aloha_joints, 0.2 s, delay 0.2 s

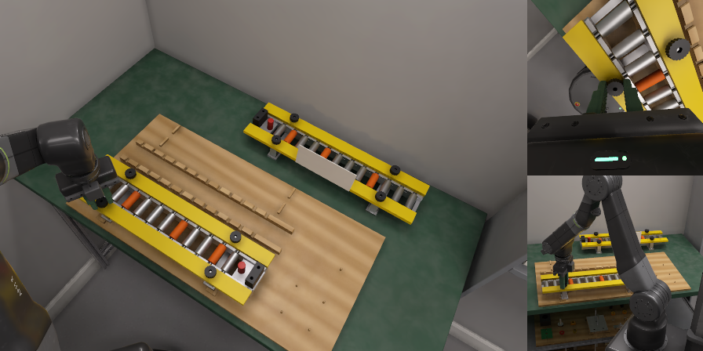R joints 2 36 100 0 44 166, 487 -77 88, 0 0 -100, 22 -98 0, 25. Torso joints 445. Base. Camera -32 -258 905, 51 -21 -84, -28 -96 6
[0.026, 0.623, 1.742, -0.002, 0.774, 2.900, 0.22, 0.445, 0.000, 0.000, 0.000]

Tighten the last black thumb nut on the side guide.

[0.027, 0.624, 1.743, -0.002, 0.773, 2.899, 0.36, 0.445, 0.000, 0.000, 0.000]
